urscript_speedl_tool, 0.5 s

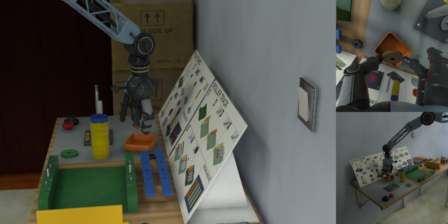R -95 640 1777, 0 100 0, -43 0 90, 51, tips 0 -36 176, 30 99 175, 0 38 178, -30 94 176. Camera 723, 0 32 95, 100 1 0

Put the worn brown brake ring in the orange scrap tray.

speedl(in_tool([0.003, 0.011, 0.028, 0.00, 0.00, -0.02]), a=5)
rq_move(194)
set_thumb([0.000, -0.005, 0.002])
set_index([0.000, 0.000, 0.000])
set_middle([0.000, 0.004, 0.001])
set_ring([0.000, 0.000, 0.000])
